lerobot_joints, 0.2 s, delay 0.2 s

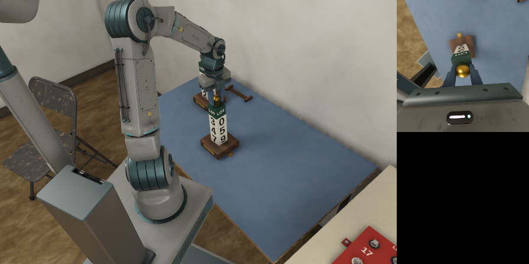R joints -33 21 -37 116 17 48 109, 488 10 257, 0 0 -100, 84 -55 0, 31. Torso joints 572. Base. Camera -316 -431 985, 60 40 -69, 47 -88 -10
{"j1.pos": -32.7, "j2.pos": 20.7, "j3.pos": -37.3, "j4.pos": 116.5, "j5.pos": 17.1, "j6.pos": 47.9, "j7.pos": 108.9, "grip.pos": 28, "t1.pos": 571.6, "forward.pos": 0.0, "left.pos": 0.0, "turn_left.pos": 0.0}

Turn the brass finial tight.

{"j1.pos": -41.1, "j2.pos": 24.1, "j3.pos": -48.0, "j4.pos": 116.1, "j5.pos": 23.9, "j6.pos": 49.8, "j7.pos": 151.8, "grip.pos": 19, "t1.pos": 571.6, "forward.pos": 0.0, "left.pos": 0.0, "turn_left.pos": 0.0}
